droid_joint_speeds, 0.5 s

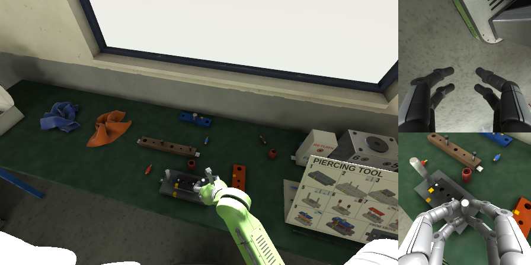R joints -29 -41 39 108 20 -78 113, 418 -21 945, 57 28 -77, 46 -89 2, 17, tips 19 -16 145, 18 17 145, -18 8 147, -18 -8 146. L joints 99 -16 14 47 141 53 137, -23 365 574, -31 -1 -95, -60 -78 20, 39, tips 18 28 147, 18 -28 146, -18 -28 146, -18 28 147. Torso joints 801. Base. Head 0 50. Camera 108 1 1643, 64 0 -77, 0 -100 0

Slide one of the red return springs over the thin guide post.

[0.00, -0.03, 0.04, 0.04, 0.02, -0.07, 0.02, 0.78, 0.000, -0.003, 0.002, 0.000, 0.002, 0.002, 0.000, 0.017, 0.000, 0.000, -0.017, 0.000, 0.00, 0.00, 0.00, 0.00, 0.00, 0.00, 0.00, 0.68, 0.000, 0.000, 0.000, 0.000, 0.000, 0.000, 0.000, 0.000, 0.000, 0.000, 0.000, 0.000, 0.000, 0.000, 0.000, 0.000, 0.00, 0.00]
